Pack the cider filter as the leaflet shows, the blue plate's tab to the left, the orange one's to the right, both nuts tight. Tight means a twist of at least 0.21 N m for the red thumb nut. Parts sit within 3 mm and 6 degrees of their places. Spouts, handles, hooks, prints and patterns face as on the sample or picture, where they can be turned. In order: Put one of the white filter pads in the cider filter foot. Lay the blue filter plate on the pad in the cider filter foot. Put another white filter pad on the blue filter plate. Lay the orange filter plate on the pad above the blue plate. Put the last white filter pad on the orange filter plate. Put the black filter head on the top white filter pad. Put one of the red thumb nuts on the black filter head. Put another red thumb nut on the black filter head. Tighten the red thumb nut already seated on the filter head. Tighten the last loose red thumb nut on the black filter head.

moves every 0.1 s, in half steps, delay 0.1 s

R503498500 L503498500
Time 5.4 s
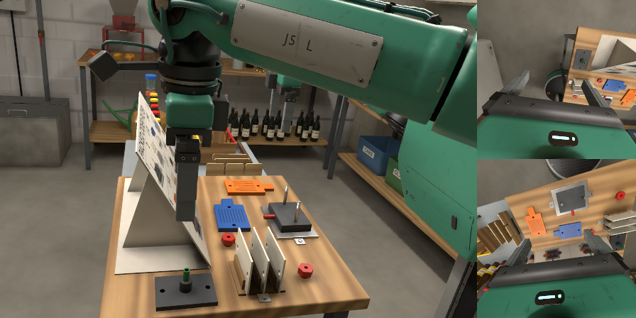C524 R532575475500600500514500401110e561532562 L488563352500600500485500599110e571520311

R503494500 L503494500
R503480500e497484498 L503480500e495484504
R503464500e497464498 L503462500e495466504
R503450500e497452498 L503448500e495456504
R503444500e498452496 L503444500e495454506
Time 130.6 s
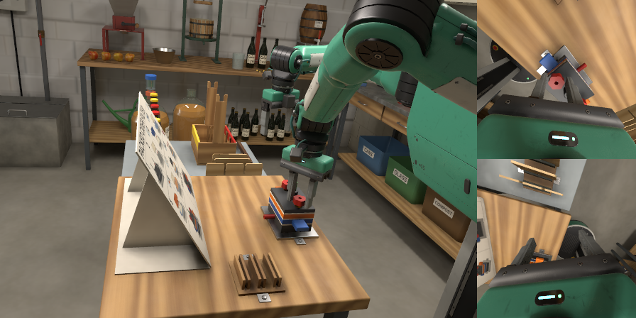C524 R539597524500600500580500560090e605543589 L549615448500600500422500563038e549506372

hold
hold
hold
L503498500500508500500
L503498500500540500500e495510496
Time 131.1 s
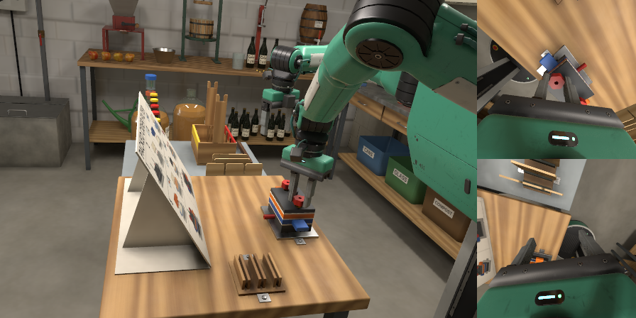C524 R539597524500600500580500560090e605543589 L549615448500600500422500563030e549506372

L503498500498576499500
L503498500498600499500e489528484
L504498498500610497500
L504498498498612496500e491528486
L504498498498612496500
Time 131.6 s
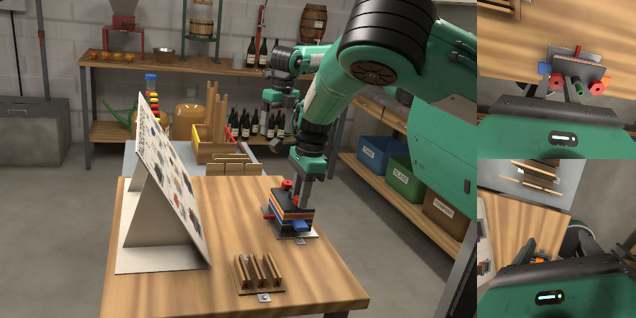C524 R539597524500600500580500560090e605543589 L549615448499600500488499599030e547511369

L504498498498612496500e492526491
L504498495497612498500
L504498495497610498500
L504498495497612498500e495520494
R502498497 L504498495497612498500
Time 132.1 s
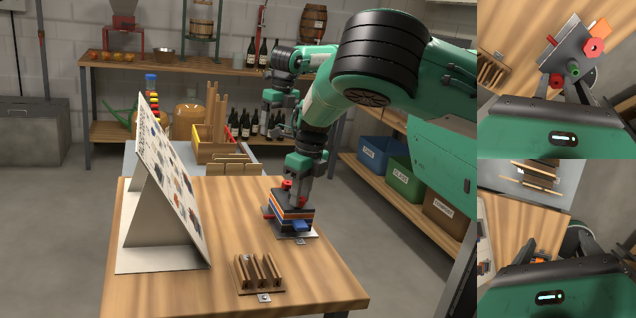C524 R539597524500600500580500560090e605543589 L549615448500600501578500563030e545517366

L504498495497610498500e495518496
L502498494497612498500
L502498494498610499500e496516495
L502498494500610497500
L502498494498612496500e497518498
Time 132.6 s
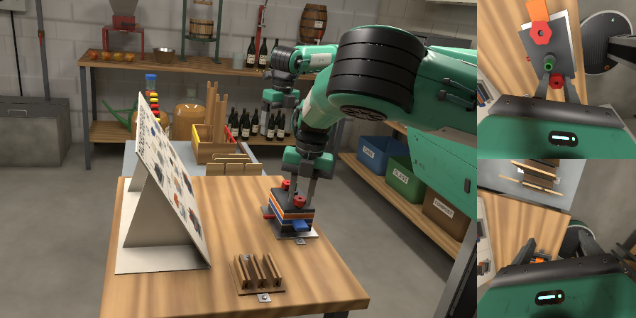C524 R539597524500600500580500560090e605542589 L549615448500600500595501468030e544521364

L502498494497612498500
L501498496497612498500e497514500
L501498496497610498500
L501498496497610498500e498510499
L501498496497612498500
